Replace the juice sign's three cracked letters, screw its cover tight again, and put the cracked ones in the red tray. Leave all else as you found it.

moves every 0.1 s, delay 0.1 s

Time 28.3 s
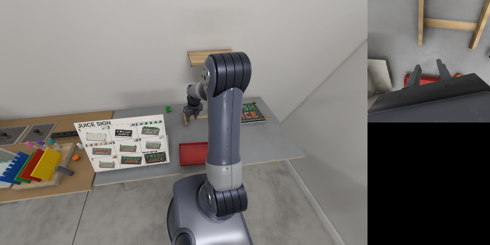C553 R512659377500600500588500548042e523542319 E492552

R501502499
hold
hold
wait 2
R499499500
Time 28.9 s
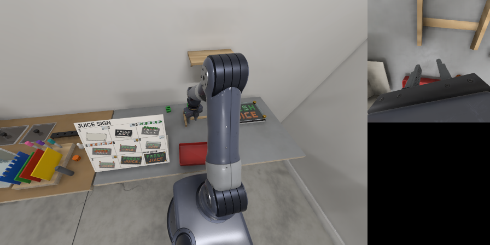C553 R512661377500600500588500548042e523542319 E492552

hold
R500500499
hold
hold
hold
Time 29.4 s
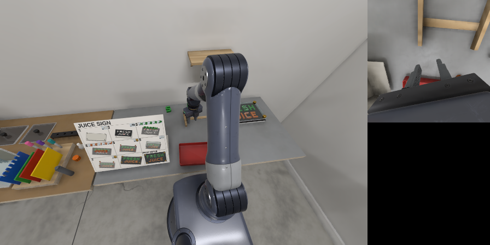C553 R512661377500600500588500548042e523543319 E492552

B500493500
B501482500
B502469500
B503459500
B503449500
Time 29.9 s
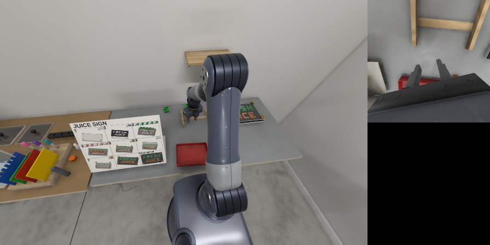C552 R518662378500600500588500547042e532544320 E492552

B504442500
B504439500
B504438500
B504439499
